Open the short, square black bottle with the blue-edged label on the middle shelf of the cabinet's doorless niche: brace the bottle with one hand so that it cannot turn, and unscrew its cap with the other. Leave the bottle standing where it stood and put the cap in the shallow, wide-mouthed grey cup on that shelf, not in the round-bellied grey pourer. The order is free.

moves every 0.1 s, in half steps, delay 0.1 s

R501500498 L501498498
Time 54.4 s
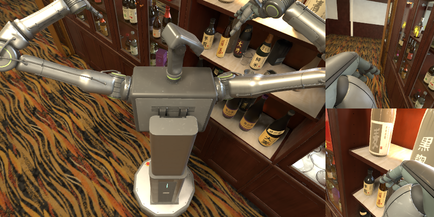C552 R590615465460587528534486593114t518487647i525624648m505625649r485625645l467623622e659602367 L411618491528572563585512449114t518513647i525376648m505376649r485375645l467377622e362610385

E509490
E532465
R501498496 E560433
E583408
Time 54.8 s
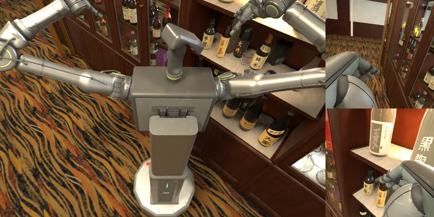C552 R590615466460587528534486593114t518487647i525624648m505625649r485625645l467623622e659602367 L411618491528572563585512449114t518513647i525376648m505376649r485375645l467377622e362610385

E589401
E577415
E549445
hold
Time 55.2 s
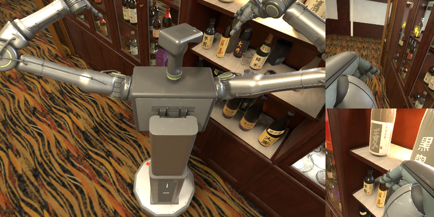C552 R590615465460587528534486593114t518487647i525624648m505625649r485625645l467623622e659602367 L411618491528572563585512449114t518513647i525376648m505376649r485375645l467377622e362610385

hold
hold
hold
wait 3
R501504499 L502504496e499506501
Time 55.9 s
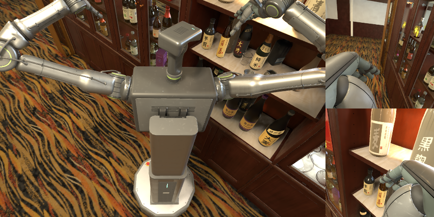C552 R590615465460587528534486593114t518487647i525624648m505625649r485625645l467623622e659602367 L411618491528572563585512449114t518513647i525376648m505376649r485375645l467377622e362610385

R501512499e500514500 L502512496e499514501
R500524497e500524500 L501524499e500526500
R500534497e499536499 L501534499e501536499
R500544497e500546500 L501544499e499546501
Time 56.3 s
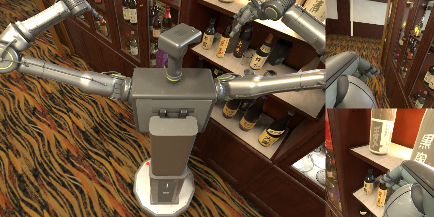C552 R590617465460587528534486593114t518487647i525624648m505625649r485625645l467623622e659604367 L411620491528572563585512449114t518513647i525376648m505376649r485375645l467377622e362612385

R501554499e507554505 L500554497e489560512
R501560499e511558509 L500560497e483570523
R501558499e508556506 L500556497e489564515
R501554499e505554503 L501554499e492560509
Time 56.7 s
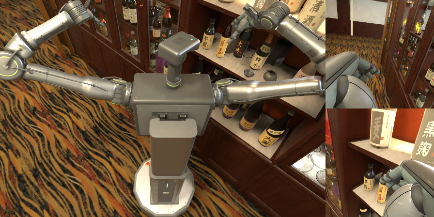C552 R590627465460587528534486593114t518487647i525624648m505625649r485625645l467623622e660613368 L411630491528572563585512449114t518513647i525376648m505376649r485375645l467377622e360622387

R500552497e501552501 L500550497e498554504
R502548496e499550499 L502548496e501548499
R502548496e499550499 L502548496e501550499
R502546496e497548497 L500546497e503546495
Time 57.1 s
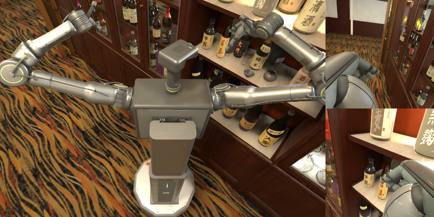C552 R590636466460587528534486593114t518487647i525624648m505625649r485625645l467623622e661623368 L411640491528572563585512449114t518513647i525376648m505376649r485375645l467377622e359632388

R500550497e500550500 L500548497e500552500
R500548497e499550499 L500548497e501548499
R501548499e499550499 L500548497e502548496
R501548499e499550499 L500548497e502548496
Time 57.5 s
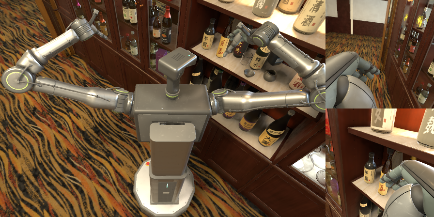C552 R590645465460587528534486593114t518487647i525624648m505625649r485625645l467623622e661631368 L411648491528572563585512449114t518513647i525376648m505376649r485375645l467377622e359641388

R500552497e501552501 L500550497e499554501
R500550497e500552500 L503548497e500550500
R500550497e501552501 L501550499e497552503
R501546499e499548499 L501546499e502546496
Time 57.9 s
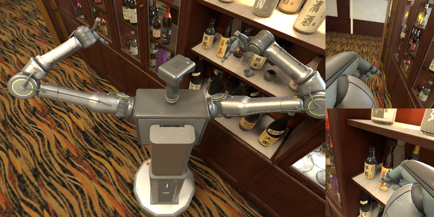C552 R590654465460587528534486593114t518487647i525624648m505625649r485625645l467623622e661640368 L411657491528572563585512449114t518513647i525376648m505376649r485375645l467377622e360650388

R503548497e500550500 L500548497e500548500
R502548496e499550499 L500546497e502546496
R502550496e500550500 L500548497e499552501
R500550497e500550500 L500548497e500552500
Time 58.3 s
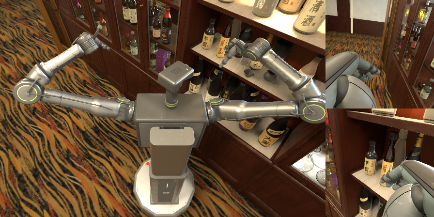C552 R590664465460587528534486593114t518487647i525624648m505625649r485625645l467623622e661652368 L411667491528572563585512449114t518513647i525376648m505376649r485375645l467377622e360660388

R501550499e500550500 L500550497e499552501
R501548499e499550499 L501550499e502548496
R501548499e497550497 L501548499e503546495
R500544497e492546494 L502544496e509540486
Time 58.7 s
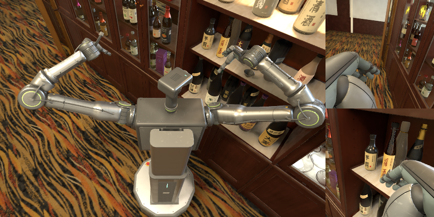C552 R590673466460587528534486593114t518487647i525624648m505625649r485625645l467623622e661660368 L411676491528572563585512449114t518513647i525376648m505376649r485375645l467377622e360669388

R500536497e488542489 L502534496e517530477
R500526497e489530491 L502524496e515520481
Re496518496 L500514497e508512491
Le500506500
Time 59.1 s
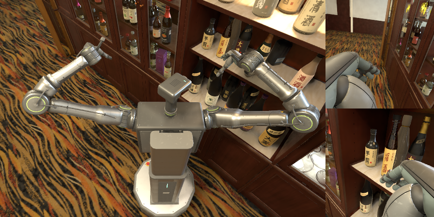C552 R590678465460587528534486593114t518487647i525624648m505625649r485625645l467623622e659666367 L411681491528572563585512449114t518513647i525376648m505376649r485375645l467377622e362673385

R501502499
hold
hold
hold
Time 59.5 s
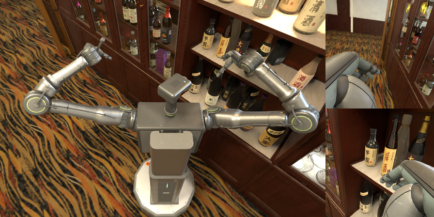C552 R590678465460587528534486593114t518487647i525624648m505625649r485625645l467623622e659666367 L411682491528572563585512449114t518513647i525376648m505376649r485375645l467377622e362674385

hold
R500506497e500506500 L501504499e501506499
R500516497e500516500 L501514499e501514499
R500526497e500528500 L501526499e501526499
R501536499e500538500 L500536497e500538500
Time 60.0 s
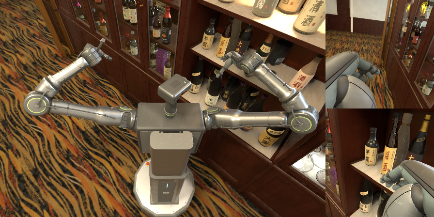C552 R590680465460587528534486593114t518487647i525624648m505625649r485625645l467623622e659667367 L411683491528572563585512449114t518513647i525376648m505376649r485375645l467377622e362675385

R501546499e501548501 L500546497e496550504
R501556499e508556506 L500556497e489564515
R500562497e511560509 L501562499e482572524
R500558497e508556506 L501558499e486566518
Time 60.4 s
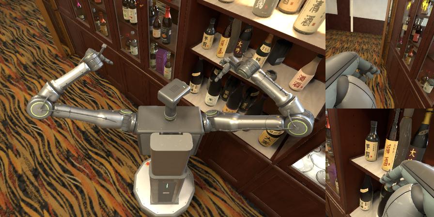C552 R590690465460587528534486593114t518487647i525624648m505625649r485625645l467623622e660678368 L411693491528572563585512449114t518513647i525376648m505376649r485375645l467377622e360687387

R501554499e503552503 L501554499e494558508
R501550499e500550500 L500550497e501550499
R500550497e500552500 L502550496e501552499
R500548497e497550497 L500546497e503548495
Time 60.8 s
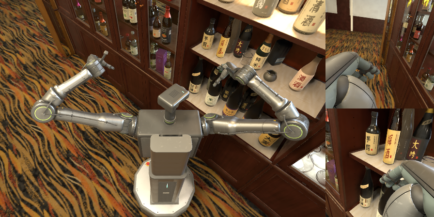C552 R590700465460587528534486593114t518487647i525624648m505625649r485625645l467623622e661687368 L411703491528572563585512449114t518513647i525376648m505376649r485375645l467377622e359696388

R500550497e499550499 L500548497e501550499
R501548499e499550499 L500548497e502548496
R501550499e501552501 L501550499e499552501
R501550499e500550500 L501548499e500550500
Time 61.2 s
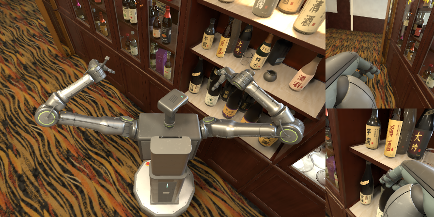C552 R590708465460587528534486593114t518487647i525624648m505625649r485625645l467623622e661694368 L411711491528572563585512449114t518513647i525376648m505376649r485375645l467377622e360703388

R500548497e499550499 L501548499e503548497
R500550497e499550499 L500548497e500550500
R500550497e501552501 L500550497e498554504
R501550499e500550500 L500548497e500552500
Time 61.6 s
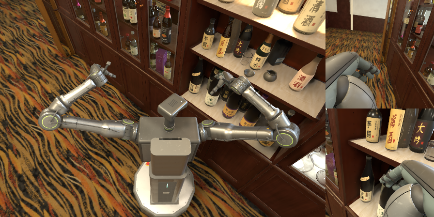C552 R590717465460587528534486593114t518487647i525624648m505625649r485625645l467623622e661703368 L411720491528572563585512449114t518513647i525376648m505376649r485375645l467377622e360712388

R501548499e499550499 L501548499e503548497
R501548499e499550499 L501548499e503548497
R500548497e499550499 L500548497e501548499
R500550497e500550500 L500548497e500550500
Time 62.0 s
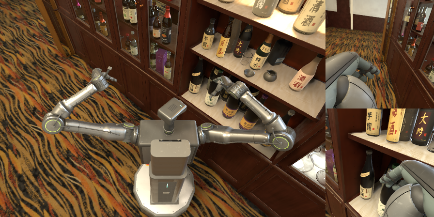C552 R590725465460587528534486593114t518487647i525624648m505625649r485625645l467623622e661712368 L411728491528572563585512449114t518513647i525376648m505376649r485375645l467377622e360721388

R500550497e500550500 L500548497e500550500
R501550499e500550500 L501548499e499550501
R501548499e499550499 L501548499e501548499
R501546499e497548497 L501546499e505546493
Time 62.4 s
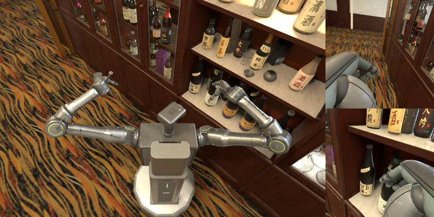C552 R590736465460587528534486593114t518487647i525624648m505625649r485625645l467623622e661723368 L411738491528572563585512449114t518513647i525376648m505376649r485375645l467377622e360732388

R501542499e492546494 L500542497e511538485
R500534497e488540489 L500534497e517528477
R500522497e491528492 L500524497e514518482
R500512497
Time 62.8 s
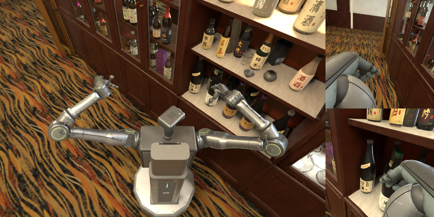C552 R590742465460587528534486593114t518487647i525624648m505625649r485625645l467623622e660729367 L411745491528572563585512449114t518513647i525376648m505376649r485375645l467377622e361737386

R501504499
hold
hold
hold
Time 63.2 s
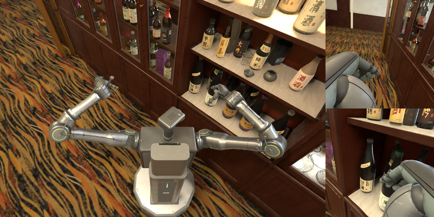C552 R590742465460587528534486593114t518487647i525624648m505625649r485625645l467623622e659730367 L411745491528572563585512449114t518513647i525376648m505376649r485375645l467377622e362738385

hold
Lr500501500
Li501500500m501500500r500521501l500506503
Li502500500m502500500r501556487l503537507
Li503500500m502500500r503573452l508570486
Lm502500500r503550440l508567452
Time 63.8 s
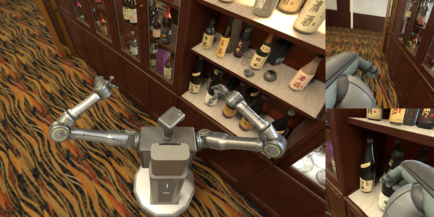C552 R590742465460587528534486593114t518487647i525624648m505625649r485625645l467623622e659730367 L411746491528572563585512449114t518513647i527376649m506376649r486417639l468402630e362738385

Lr501519452l504534446
Lr501502479l500506465
Ll501499490
R501496499t500501500i500499500m500499500r500499500l500499501 L501498499t500499500i500504501m500501500r501500497l501500495
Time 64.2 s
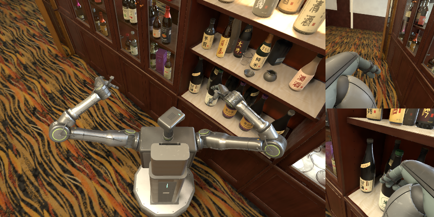C552 R590742465460587528534486593114t518487647i525624648m505625649r485625645l467623622e659730367 L411746491528572563585512449114t518513647i528376648m508376649r488453581l474454574e362738385

R512476495504506504500t500505501i500495501m500495500r500495500l500497502 L511496501503508503500t500496501i500507501m500505500
R523448493511512509500t500508501i500493501m500492500r500492500l500494503 L523490501502518506500t500492501i500510500m500508500
R536418489518518514500t500508501i500494500m500495500r500495500l500493504 L534486502505528509500t500490501i500510500m500510500
R548402487520522517500i500496500m500495500r500495500l500497501 L541484501506534510500t500489500i500510500m500511500
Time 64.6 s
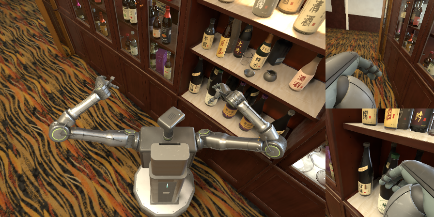C552 R592737465458585533538483591106t518494648i525618650m505618649r485619645l467617626e660731367 L413745491530572562581515444105t518507648i528386649m508382649r489452579l475454571e361739386

R553392485520524520500t500501500m500499500r500496500l500499500 L547482501508538512500t500490500i500505500m500511500
R558390484521526521500t500509501i500496501m500496500 L548482503508540512500t500491500i500504500m500505500
R562390482523526523500t500499500i500499500m500499500r500499500 L551482503511540512500t500496500i500504500m500505500
R566392481524526524500t500503500i500498500m500499500r500499500 L552482502511540512500t500497500i500502500m500502500e464558598
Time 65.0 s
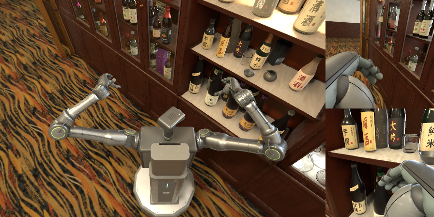C552 R603715463454572552555478580095t518501649i525613650m505615649r485614645l467615626e660735364 L422741491540572557563524426082t518494648i528394649m508393649r489452579l475454571e355747396

R569396484524524524500t500514501i500493501m500496500 L552484505511540512500t500485500i500508500m500509499r499499497l500499498e475548592
R574398487524524524500t500499499i500500499m500498500 L552482505508540512500t500499500i500501500m500502500r499500500l501500500e484538578
R581404495521526524500i500502499m500499500l501498501 L552482502509540510500l500500501e490530573
R588410505520526525500i500504499 L554482500511540512500e493530576
